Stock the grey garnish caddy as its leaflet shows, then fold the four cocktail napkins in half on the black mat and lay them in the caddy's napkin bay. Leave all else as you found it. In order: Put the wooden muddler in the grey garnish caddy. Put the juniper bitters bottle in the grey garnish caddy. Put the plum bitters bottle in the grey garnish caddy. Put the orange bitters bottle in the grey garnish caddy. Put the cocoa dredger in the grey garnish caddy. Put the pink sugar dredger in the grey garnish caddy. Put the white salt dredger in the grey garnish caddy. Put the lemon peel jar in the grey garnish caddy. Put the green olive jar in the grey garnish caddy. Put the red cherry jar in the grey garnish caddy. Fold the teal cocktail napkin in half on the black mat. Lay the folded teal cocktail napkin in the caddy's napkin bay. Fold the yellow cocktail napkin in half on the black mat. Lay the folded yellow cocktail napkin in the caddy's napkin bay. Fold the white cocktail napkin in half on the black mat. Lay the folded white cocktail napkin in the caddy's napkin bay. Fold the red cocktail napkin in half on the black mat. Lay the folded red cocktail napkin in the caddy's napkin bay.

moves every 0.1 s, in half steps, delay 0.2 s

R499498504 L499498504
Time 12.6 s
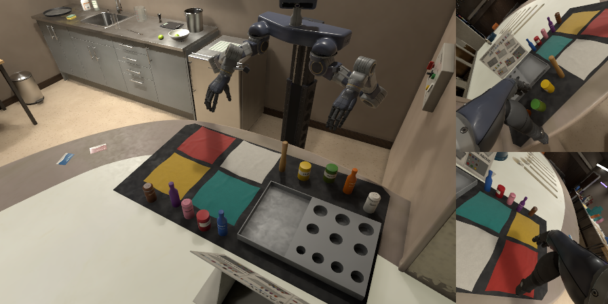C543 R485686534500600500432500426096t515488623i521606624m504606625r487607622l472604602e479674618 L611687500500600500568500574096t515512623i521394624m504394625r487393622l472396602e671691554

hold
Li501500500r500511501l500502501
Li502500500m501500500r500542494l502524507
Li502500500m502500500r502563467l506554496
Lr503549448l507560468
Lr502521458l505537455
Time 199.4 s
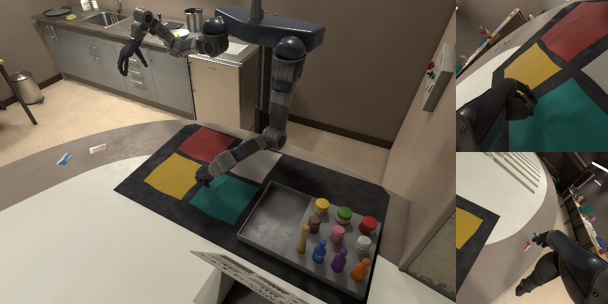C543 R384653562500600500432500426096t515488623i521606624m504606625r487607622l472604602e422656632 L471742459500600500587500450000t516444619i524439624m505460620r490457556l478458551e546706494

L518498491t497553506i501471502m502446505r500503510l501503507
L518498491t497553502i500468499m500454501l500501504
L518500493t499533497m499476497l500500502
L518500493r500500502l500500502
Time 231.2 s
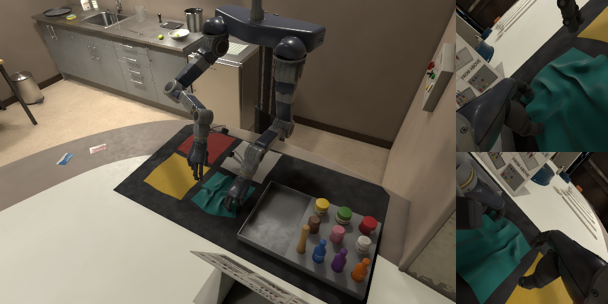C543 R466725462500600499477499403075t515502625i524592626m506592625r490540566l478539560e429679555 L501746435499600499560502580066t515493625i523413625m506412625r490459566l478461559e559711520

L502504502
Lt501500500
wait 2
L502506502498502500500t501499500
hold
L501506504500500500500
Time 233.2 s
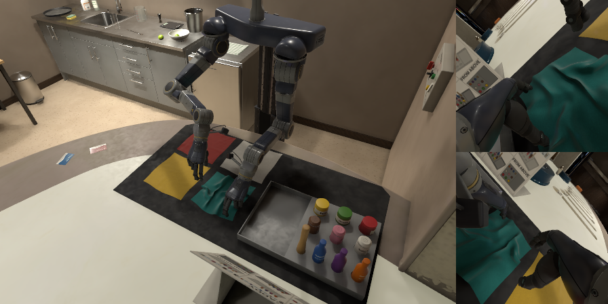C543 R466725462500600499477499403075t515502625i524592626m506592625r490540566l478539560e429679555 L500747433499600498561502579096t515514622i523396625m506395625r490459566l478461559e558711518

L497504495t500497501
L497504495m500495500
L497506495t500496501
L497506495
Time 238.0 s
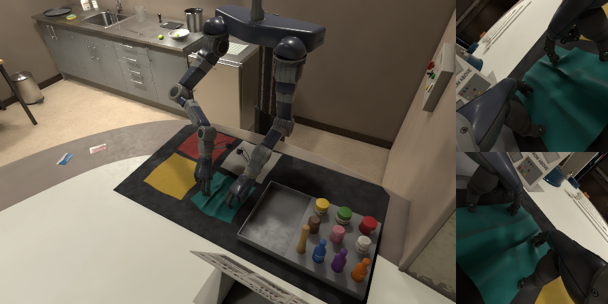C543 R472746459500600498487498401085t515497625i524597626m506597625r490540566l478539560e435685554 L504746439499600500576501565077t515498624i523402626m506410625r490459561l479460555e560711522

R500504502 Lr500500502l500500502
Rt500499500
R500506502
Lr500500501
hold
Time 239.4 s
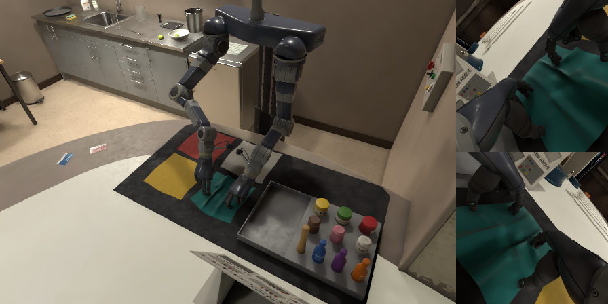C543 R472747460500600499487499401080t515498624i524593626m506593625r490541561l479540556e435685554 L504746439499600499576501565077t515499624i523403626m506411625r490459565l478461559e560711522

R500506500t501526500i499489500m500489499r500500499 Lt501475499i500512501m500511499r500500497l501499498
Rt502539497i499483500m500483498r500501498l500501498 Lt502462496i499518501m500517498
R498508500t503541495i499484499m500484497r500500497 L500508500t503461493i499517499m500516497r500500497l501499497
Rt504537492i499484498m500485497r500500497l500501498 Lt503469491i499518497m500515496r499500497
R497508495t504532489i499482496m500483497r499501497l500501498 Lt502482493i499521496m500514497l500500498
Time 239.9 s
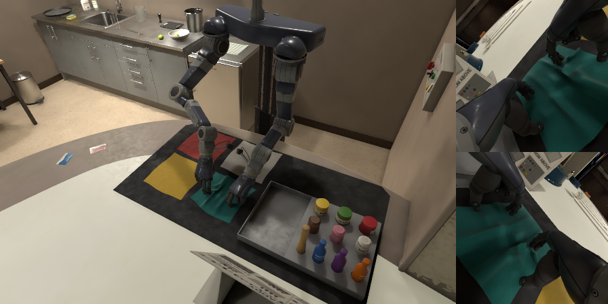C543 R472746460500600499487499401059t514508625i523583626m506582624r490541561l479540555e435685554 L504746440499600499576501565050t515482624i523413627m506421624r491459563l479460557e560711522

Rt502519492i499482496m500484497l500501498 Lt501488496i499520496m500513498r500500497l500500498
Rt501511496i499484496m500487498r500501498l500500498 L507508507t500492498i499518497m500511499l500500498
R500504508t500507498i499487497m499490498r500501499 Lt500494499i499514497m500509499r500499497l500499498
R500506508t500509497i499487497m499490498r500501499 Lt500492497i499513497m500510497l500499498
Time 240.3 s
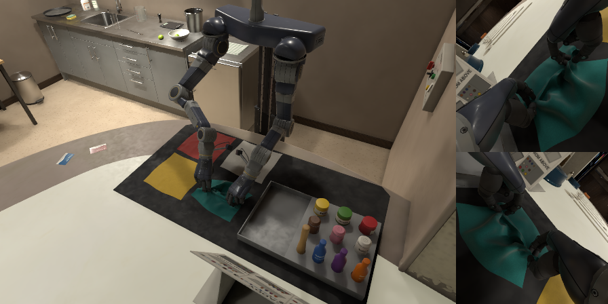C543 R472747459500600498487498401000t518549616i523564623m506561621r490542557l478542552e435685554 L503747438498600499576502565000t518449615i522431624m506441620r490460559l479460554e560711522

R499508506t501511495i499487496m500488496 Lt500490496i499512497m499511496
R499510506t501513495i499485496m500487496 L506508503t500489495i499512497m499511496r500499499l500499499
Rt501514494i498485495 Li499513497m499511496
Rt500515493i497484494m499486494 L505510505t499489494i499514496m500509496r500498499
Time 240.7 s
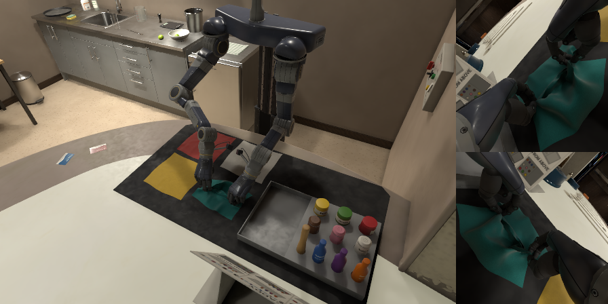C543 R472747459499600497487497401000t518548618i523561624m506559623r490543556l478542551e435685554 L504747439498600499576502565000t519447616i522437624m505446622r490459557l478459552e560711522

Rt501516492i497483494m499485494 Lt499490495i499514496m500508497
Rt501516492 Lt499489495
R497510507 Li498513496
R497508507t501518491i498482493m499486493 L503510507t499490495i498514495m500505498
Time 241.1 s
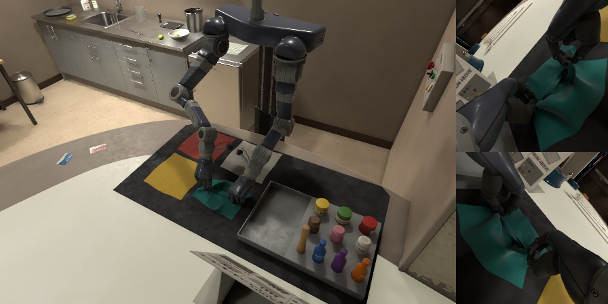C543 R472747459500600497487497401000t518548618i523561625m506557624r490543556l478542551e435685554 L504747439498600498576503565000t520443615i523439624m505454619r490457556l478458551e560711523

L503510507
Rm499485493 Li498515495
Rt501519490 L503508507t499489494i497516495
Rm498485492
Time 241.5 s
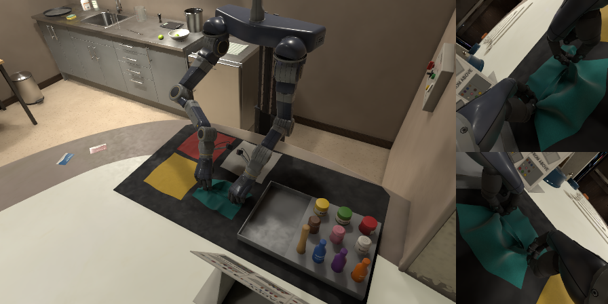C543 R472747459500600497487497401000t518548619i525560625m506557624r490543556l478542551e435685554 L504747439498600498575503566000t520443616i524439624m506455620r490457556l478458551e560711522

R501510506i495483493 Lt499488493i497516494m499505498
hold
R499508506 Li497517494
Lt498487493m499505497
Ri496482493
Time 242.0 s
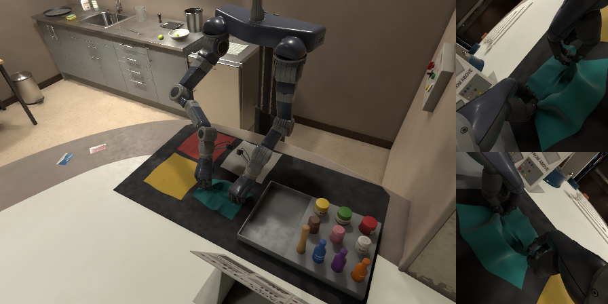C543 R472747459500600497487497401000t518548619i525559625m503554624r490543556l478542551e435685554 L504747439498600498575503566000t520443616i524439625m506457619r490457556l478458551e560711522

hold
Lm500500501
hold
Lm500501500
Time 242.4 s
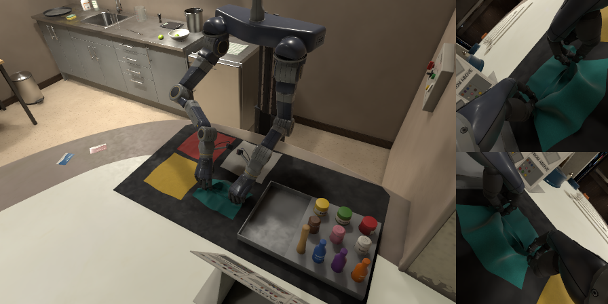C543 R472747459500600497487497401000t518548619i525559625m502554624r490543556l478542551e435685554 L504746439498600498575503566000t517442617i524439625m505460617r490457556l478458551e560711522

Li497518493
Lm500502498
Lt501487492m500503498
hold
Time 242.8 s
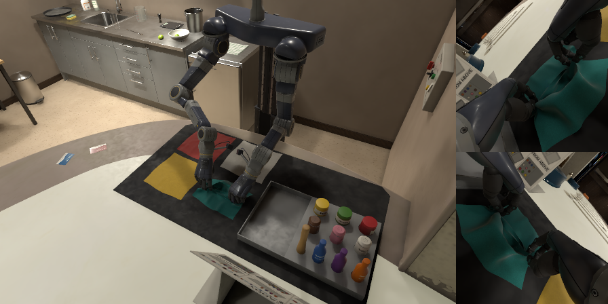C543 R472747459500600497487497401000t518548619i525559625m502554624r490543556l478542551e435685554 L504746439498600498575503566000t518442617i524439625m505459619r490457556l478458551e560711522

hold
hold
R495504505 L500504508
R495496505502502500500 L500498508
R493486503502504500500 L501486506502498498500
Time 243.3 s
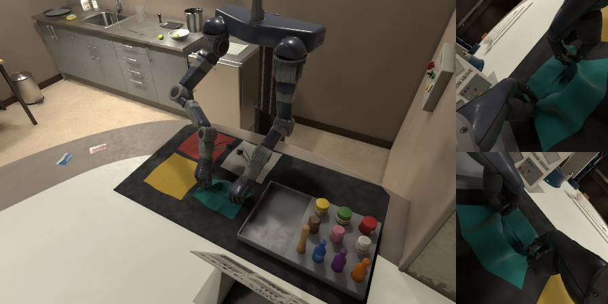C543 R472747459500600497487497401000t518548619i525559625m502554623r490543556l478542551e435685554 L504746439498600498575503566000t517442617i525439625m505460618r490457556l478458551e560711522

R494474501502506500500t502520490 L503474505
R496468499502506500500 L502470502500498498500
R496470499502504500500 L502470502
R494472497500504500500t501520489i496481492m502488493 L500470500
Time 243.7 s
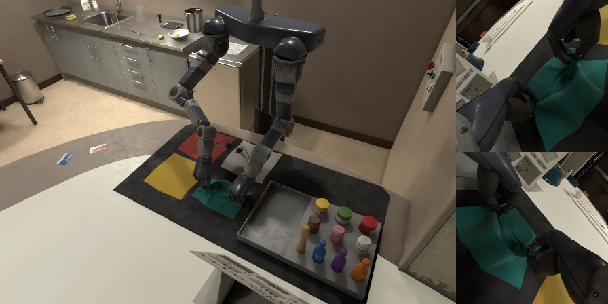C543 R471744459500600498485498401000t518548620i525559625m503553623r490543556l478542551e434684554 L504744439499600500575501566000t517442617i525440625m505460618r490457556l478458551e560711522

R493472495500504500500 L499472496500498500500
R491472492498504502500m503490494 L496472489498498502500
R488472488495502503500m503491496e494484491 L494470487495500503500
R486470485493500505500m502495498e492482490 L493470482493500503500
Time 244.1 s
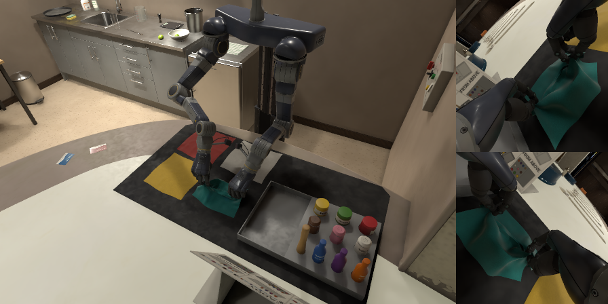C543 R469737458500600499481499402000t518549620i527558625m502549622r490543556l478542551e434682552 L504738439500600500574500567000t517442617i525440625m505460618r490457556l478458551e559711519

R485470483493500505500t501518490i493482493m501495498 L492470478491500504500
R485470481493500503500m500494497 L492470478491500504500
R484470479491500502500t501519489i493481492 L492470478493500505500
R483472481491500504500i494480492m501494497 L490472478493500505500
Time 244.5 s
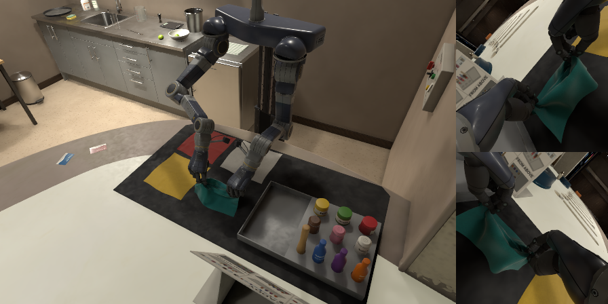C543 R466731454497600495481494402000t519551619i527558626m505546620r490543556l478542551e432679551 L502731434497600495574505567000t517442617i525440625m505460618r490457556l478458551e557711516

R483472483493500505500 L490472476491500504500
R488476486493500503500t502519489i496479491 L493476482
R492482490495500503500 L496482489496498501500
R497490495 L499492496
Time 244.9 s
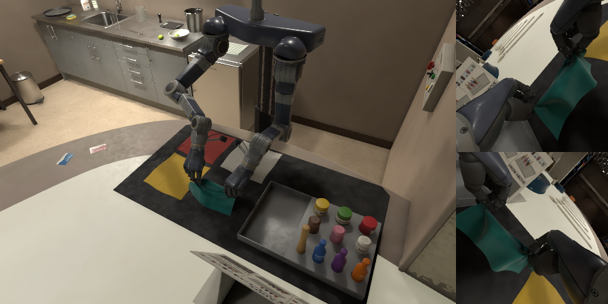C543 R463725449494599489481488403000t516551619i523560626m504544620r490543556l478542551e431677549 L500725429494599490574512567000t517442617i525440625m505460618r490457556l478458551e555711511

Rt503516491i492482493
Ri492484493
Ri493483493
Ri495481492
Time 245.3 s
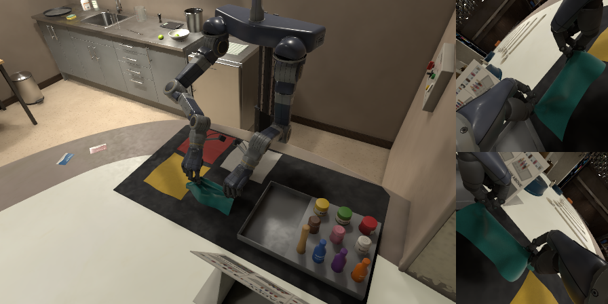C543 R461723447493599488481486403000t515556618i525556626m504542619r490543556l478542551e431676548 L499723427493599488573513567000t517442617i525440625m505460618r490457556l478458551e555711510

hold
R499500504
hold
R501500504m501497499
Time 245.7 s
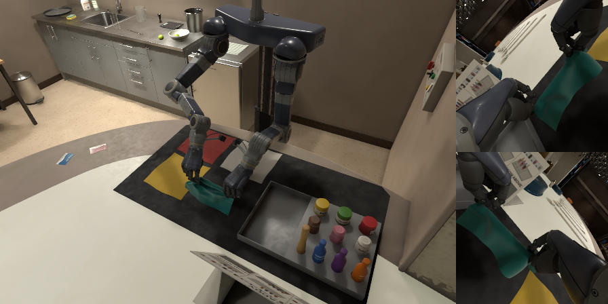C543 R461723447493599488481486403000t515556618i526556626m504542619r490543556l478542551e431676548 L499723427493599488573513567000t517442617i525440625m505460618r490457556l478458551e555711510

hold
hold
hold
hold
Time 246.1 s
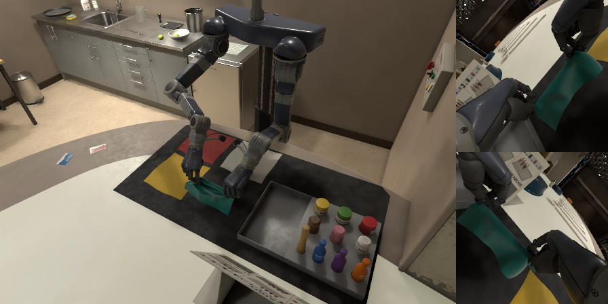C543 R461723447493599488481486403000t515556618i527556626m504542619r490543556l478542551e431676549 L499723427493599488573513567000t517442617i525440625m505460618r490457556l478458551e555711510

hold
R500500502493500503500 L500498500495500503500
R498500500487502506500 L498500500488500508500
R498500498482502509500e502514513 L498500498482500511500
R496500497477500512500 L499500496477500512500
R496502497475500514500 L499500496475500514500
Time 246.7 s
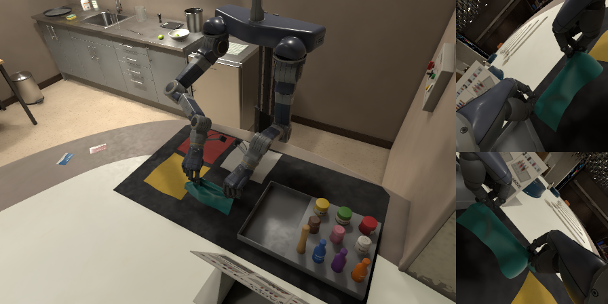C543 R461723447491598483481482404000t515556618i527556626m504542619r490543556l478542551e431678550 L499723426491598484573518566000t517442617i525440625m505460618r490457556l478458551e556711512

R497502495473500513500 L499502496475500516500
R497502495473500513500 L497502495475500516500
R497504495475502514500 L497504495475498516500
R497504495475502514500e519526518 L497504495475498516500
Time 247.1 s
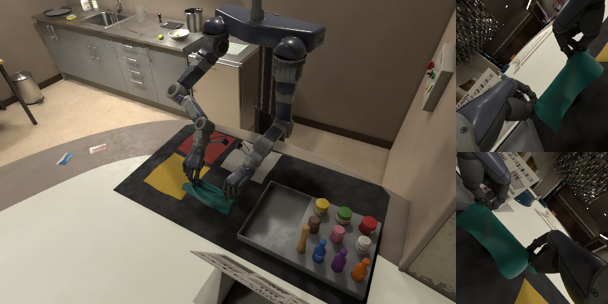C543 R460723445481592466484463409000t515556618i527556626m504542619r490543556l478542551e433683554 L498723424481592467570536562000t517442617i525440625m505460618r490457556l478458551e559711521

R498504498473500513500 L498504498475500514500
R500504500473500513500 L498504500475500514500
R500506502475502512500 L500506502475500514500
R503510507480500510500 L503510507479500512500
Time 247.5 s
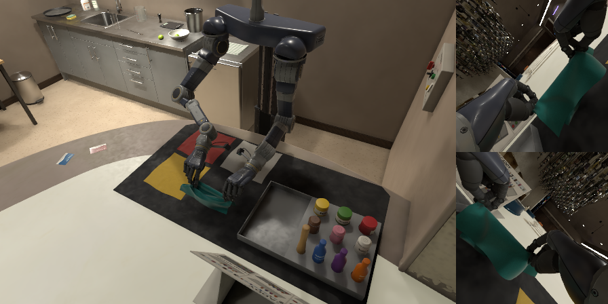C543 R459724443472582449488445418000t515556618i527556626m504542619r490543556l478542551e437690559 L497724422471582451564555553000t517442617i525440625m505460618r490457556l478458551e562710528

R508516512486500510500 L508516512486500510500
R510518520491500504500 L513518517491498504500
R514520525496500501500 L514520523
R513520527 L513520527
